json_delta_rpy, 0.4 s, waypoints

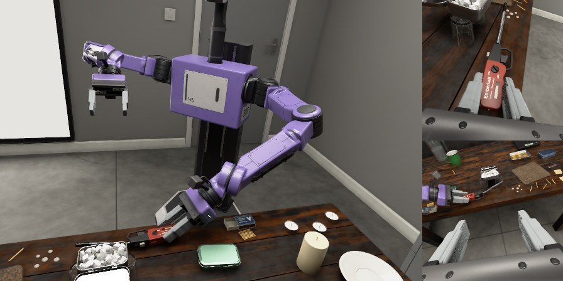R 584 -91 239, 66 54 -53, 63 -77 0, 80. L 717 204 27, 65 -51 -57, -62 -79 0, 33. Camera 1187 487 553, -83 -34 -43, -42 90 10

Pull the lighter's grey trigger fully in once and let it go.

{"right": {"position": {"x": -0.3, "y": 0.1, "z": 0.1}, "rotation": {"roll": 0.0, "pitch": 0.1, "yaw": 0.1}}, "left": {"position": {"x": 0.1, "y": 0.0, "z": -7.2}, "rotation": {"roll": 0.0, "pitch": -0.1, "yaw": 0.0}, "grip": 0.01}}
